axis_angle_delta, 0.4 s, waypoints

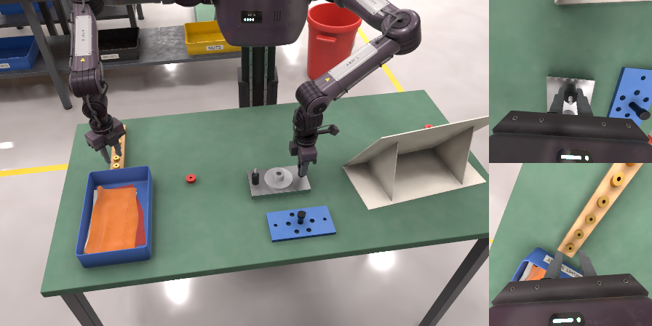R 363 -499 936, 0 0 -100, -72 69 0, 32. L 434 111 921, 0 1 -100, 99 11 0, 22. Base. Camera 1329 -88 1872, -70 1 -72, 3 100 -1

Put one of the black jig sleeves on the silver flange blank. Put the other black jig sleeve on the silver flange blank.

right position: 0.0 0.0 0.0
left position: 0.0 -0.1 -1.0; rotation: -0.90 -0.41 0.17 0.1; gripper: 0.0
base: 0.0 0.0 0.0
